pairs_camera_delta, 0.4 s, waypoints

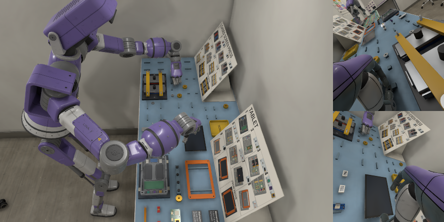R 103 109 1245, 0 68 73, 49 -64 59, 36, tips 15 11 112, 15 82 114, 6 43 74, -10 40 66. L 48 -164 1668, 0 72 69, -14 -68 72, 5, tips 17 -31 107, 18 -59 109, 6 -44 74, -10 -40 67. Base. Camera 1112, 0 -68 -74

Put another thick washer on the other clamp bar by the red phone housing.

R: position x=+0 y=+0 z=+0 thumb thumb_x=+0 thumb_y=+0 thumb_z=+0 index index_x=-1 index_y=+0 index_z=-1 middle middle_x=+0 middle_y=+0 middle_z=+0 ring ring_x=+0 ring_y=+0 ring_z=-1 | L: position x=+0 y=-4 z=-4 grip=-5 thumb thumb_x=+1 thumb_y=-3 thumb_z=-2 index index_x=+1 index_y=+4 index_z=-3 middle middle_x=+0 middle_y=+0 middle_z=-3 ring ring_x=+0 ring_y=+0 ring_z=-4 | base forward=+0 left=+0 turn_left=+0.0
